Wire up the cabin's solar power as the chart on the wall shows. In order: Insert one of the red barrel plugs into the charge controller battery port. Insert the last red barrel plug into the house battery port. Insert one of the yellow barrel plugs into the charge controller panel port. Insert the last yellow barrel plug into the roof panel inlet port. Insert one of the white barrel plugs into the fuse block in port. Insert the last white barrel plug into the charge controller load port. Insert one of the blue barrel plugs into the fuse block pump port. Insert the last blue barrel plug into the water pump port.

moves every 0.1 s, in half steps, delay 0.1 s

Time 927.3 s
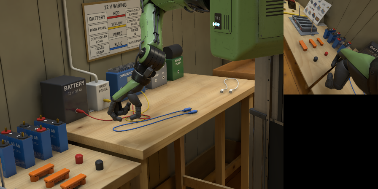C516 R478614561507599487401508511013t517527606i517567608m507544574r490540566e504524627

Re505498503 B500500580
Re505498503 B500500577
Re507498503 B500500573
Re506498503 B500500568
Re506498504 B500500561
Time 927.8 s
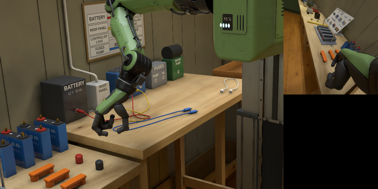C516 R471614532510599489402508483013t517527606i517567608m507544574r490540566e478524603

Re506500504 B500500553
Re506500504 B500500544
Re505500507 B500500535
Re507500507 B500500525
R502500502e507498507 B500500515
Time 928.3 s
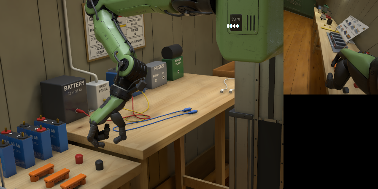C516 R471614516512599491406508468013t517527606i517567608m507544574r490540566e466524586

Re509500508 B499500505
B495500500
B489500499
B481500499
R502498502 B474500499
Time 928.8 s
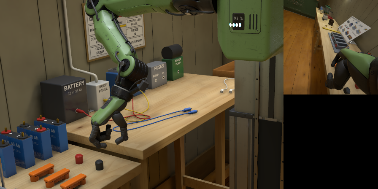C516 R474614518512599491406508467013t517527606i517567608m507544574r490540566e469524590

B467500499
B460500499
B454500499
B449500499
B444500499
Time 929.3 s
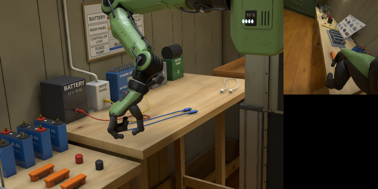C516 R487614537512599491406508467013t517527606i517567608m507544574r490540566e482524608

B439500498
B435500498
B432500498
B430500499
B428500499
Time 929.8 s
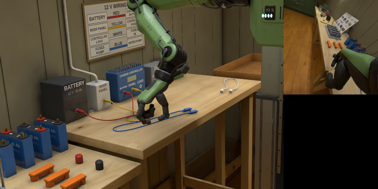C516 R508614565512599491406508468013t517527606i517567608m507544574r490540566e504524636

B427500498
B427500498
B428500498
B430500498
B431500498
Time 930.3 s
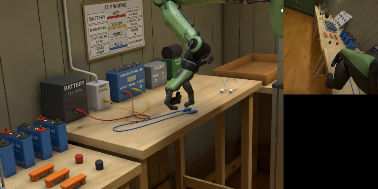C516 R529614594511599491405508468013t517527606i517567608m507544574r490540566e523524662

B434500499
B437500499
B441500499
B446500499
B452500499
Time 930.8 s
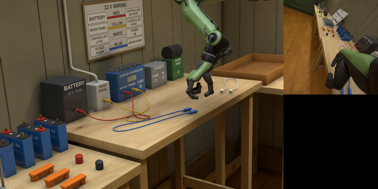C516 R552614624511599491405508469013t517527606i517567608m507544574r490540566e548524695

B458500499
B464500499
B470500499
B477500499
B484500499
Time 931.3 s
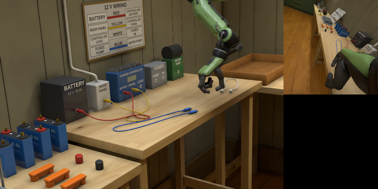C516 R563614639511599491405508469013t517527606i517567608m507544574r490540566e560524710

B492500500
B498500498
B501500491
B500500480
B500500468
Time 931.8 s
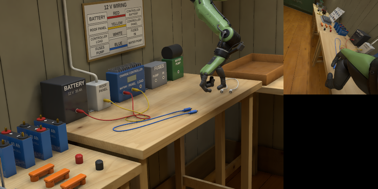C516 R564614643511599491404508472013t517527606i517567608m507544574r490540566e563524715

B500500457
R502500502 B500500448
B500500440
R500500500 B500500434
B500500428
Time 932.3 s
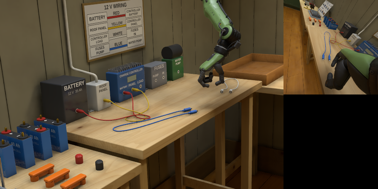C516 R566614665509599488401508492013t517527606i517567608m507544574r490540566e579525735

B500500424
B500500420
B500500420
B500500420
B500500423
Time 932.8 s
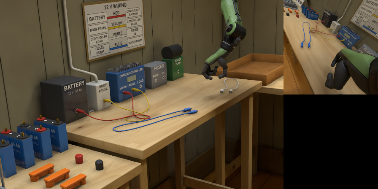C516 R575614692506599486402508518013t517527606i517567608m507544574r490540566e603525754

B500500426
B500500432
B500500438
B499500446
B499500455
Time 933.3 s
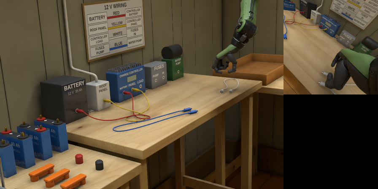C516 R591614716502599485411508544013t517527606i517567608m507544574r490540566e639525769

B500500464
B501500475
B500500486
hold
R499498498
